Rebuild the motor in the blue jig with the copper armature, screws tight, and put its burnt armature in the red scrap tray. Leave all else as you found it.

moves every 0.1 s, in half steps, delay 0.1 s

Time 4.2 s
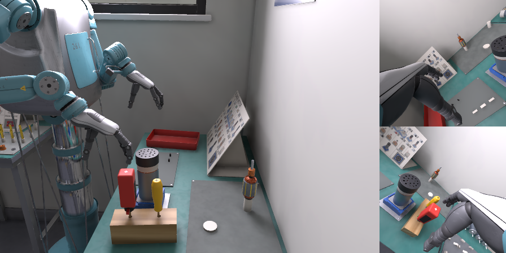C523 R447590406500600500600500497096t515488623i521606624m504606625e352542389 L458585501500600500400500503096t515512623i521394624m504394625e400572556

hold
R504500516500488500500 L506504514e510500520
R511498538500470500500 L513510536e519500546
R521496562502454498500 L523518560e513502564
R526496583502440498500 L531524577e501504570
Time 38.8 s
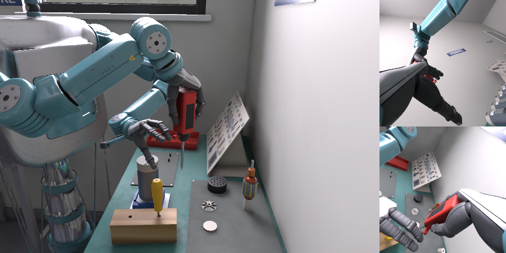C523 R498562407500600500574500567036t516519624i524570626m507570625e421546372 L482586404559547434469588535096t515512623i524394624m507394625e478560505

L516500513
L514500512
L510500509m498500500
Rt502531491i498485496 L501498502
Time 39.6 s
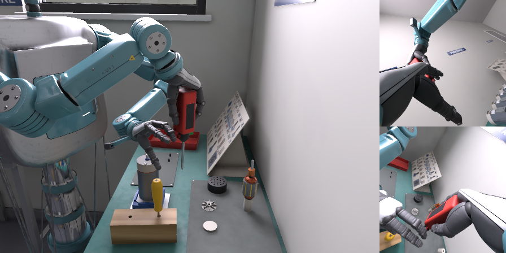C523 R498562407500600500574500567036t515519624i523570625m507570625e421546372 L483586405559547434469588535096t515512623i524394624m506394625e479560506

L476478565508494509500e510490544
L505492576516488517500e514482557
L527502578520486522500e514476564
L536510574521484524500e512474564
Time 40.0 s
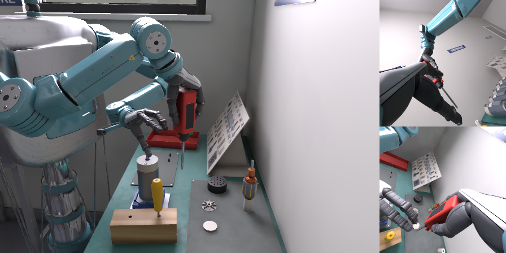C523 R498562407500600500574500567036t515519624i523570625m507570625e421546372 L478582417558555440461583539096t515512623i524394624m506394625e481557514

L540514572522484525500e507470562
L542514571522484525500e505466563
L543516571522484525500e504464559
R497498503500502500500 L546522565522486525500e501464558
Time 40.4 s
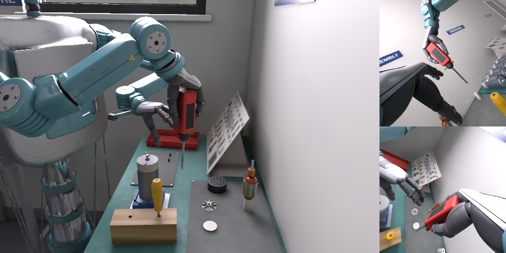C523 R498562407500600500574500567036t515519624i523570625m507570625e421546372 L486586434552574457442567545096t515512623i524394624m506394625e483551528

R483498516500510500500 L550524561521488528500e498462555
R465500530502520499500 L551528558522488530500
R449504544501528497500 L550530557520488531500
R442504551501534497500 L553532553517490530500
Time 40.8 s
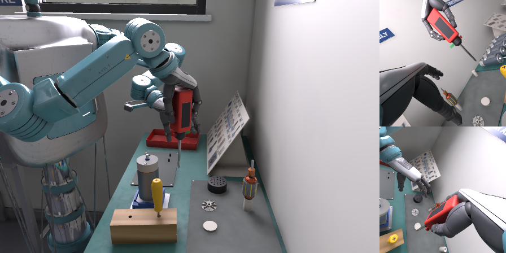C523 R494562410500600500579500561036t515519624i523570625m507570625e419549370 L496592448538589474425546548096t515512623i524394624m506394625e482543540

R437504555502536499500 L555536552518490531500
R438502557502536499500 L554536551518490531500e497470519
R438502557502536499500e497516508 L554536549517490530500
R438504557504536498500e503498503 L553534547516490528500
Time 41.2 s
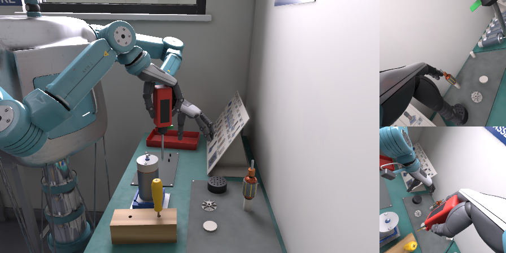C523 R481563422503600500592498539036t515519624i523570625m507570625e416556370 L507600460518598489414521547096t515512623i524394624m506394625e481537548

R442514553502534499500e507484497 L541526539514494522500
R450524545502528499500e510480498 L529516527509496516500
R469530529502518499500e504486494 L514508513506498508500
R487530510e495498493
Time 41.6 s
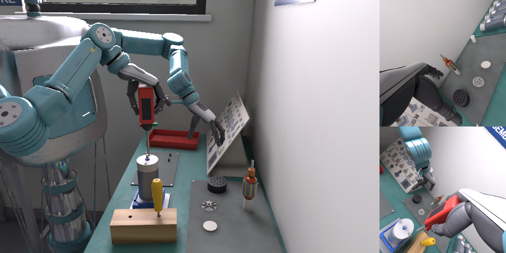C523 R469567433505600501599495515036t515519624i523570625m507570625e417554370 L516606468501600499410501543096t515512623i524394624m506394625e481534548

R498518501e494502496
hold
hold
hold
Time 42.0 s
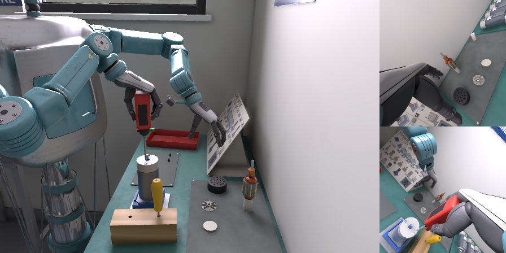C523 R468571435505600501599495512036t515519624i523570625m507570625e416554369 L516606469500600500410500543096t515512623i524394624m506394625e481533548

hold
R499498498
R499504498
R499510498
R497516499
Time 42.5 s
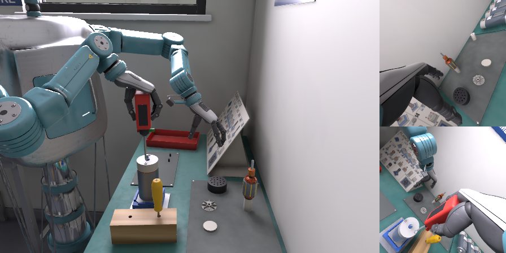C523 R468571434505600501599495512036t515519624i523570625m507570625e415555369 L516606469500600500410500543096t515512623i524394624m506394625e481533548

R498518501
R500520500
R500522500
R499520498499500503500
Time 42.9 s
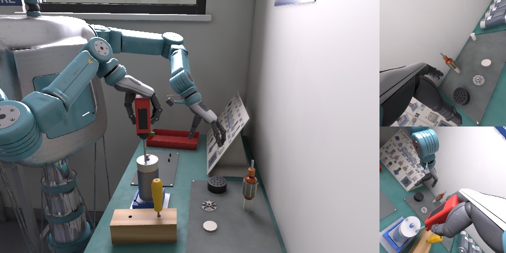C523 R468574434505600501599494512036t515519624i523570625m507570625e414556368 L516606469500600500410500543096t515512623i524394624m506394625e481533548

R499518498i499484496m499485495
R501516497
R499516498
R499514498
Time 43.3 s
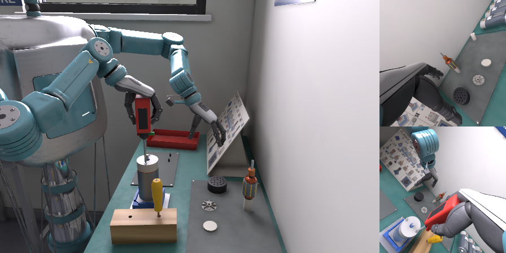C523 R468574434505600501599495512036t515519624i524570625m506570625e414556369 L516606469500600500410500543096t515512623i524394624m506394625e481533548

hold
hold
hold
hold
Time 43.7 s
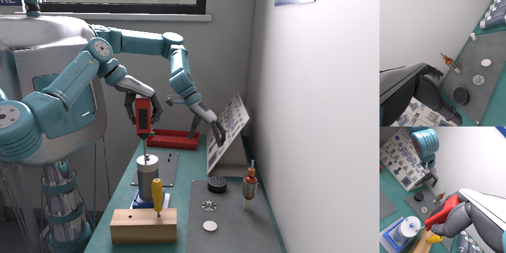C523 R468574434505600501599495512036t515519624i524570625m506570625e414556369 L516606469500600500410500543096t515512623i524394624m506394625e481533548

hold
hold
R499514498
hold
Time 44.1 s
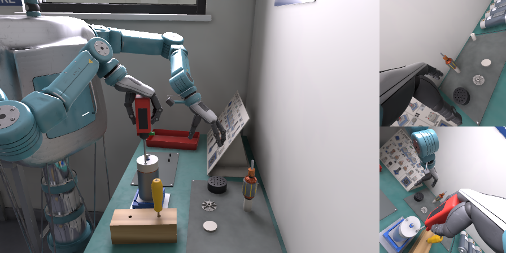C523 R468574434505600501599495512036t515519624i524570625m506570625e414556369 L516606469500600500410500543096t515512623i524394624m506394625e481533548

hold
hold
hold
R500514500
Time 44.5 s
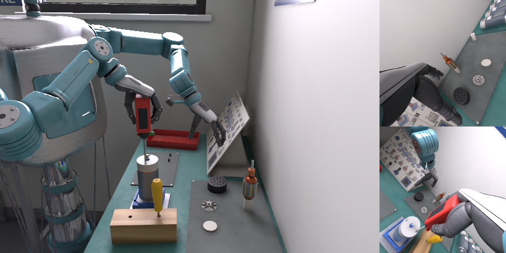C523 R468574434505600501599495512036t515519624i524570625m506570625e414556369 L516606469500600500410500543096t515512623i524394624m506394625e481533548

hold
hold
hold
hold
